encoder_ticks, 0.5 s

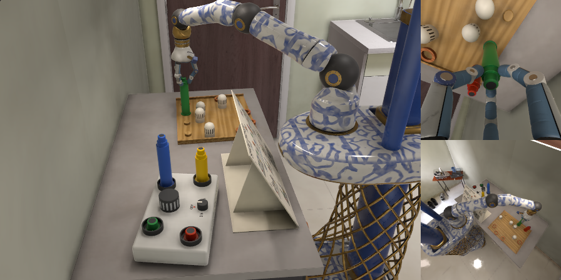R joints 38 63 -16 43 15 74 -50, 530 -442 962, 3 -2 -100, 100 2 3, 26, tips 0 -21 147, 18 11 147, -18 11 147. Torso joints 577. Base. Camera 494 1039 1552, -4 -86 -51, -100 6 -3
2476,2762,1864,2539,2224,2885,1475,26,0,-21,147,18,11,147,-18,11,147,577,0,0,2048

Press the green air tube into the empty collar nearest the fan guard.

2477,2756,1863,2527,2222,2903,1477,8,0,10,127,-18,-11,117,17,-10,118,577,0,0,2048
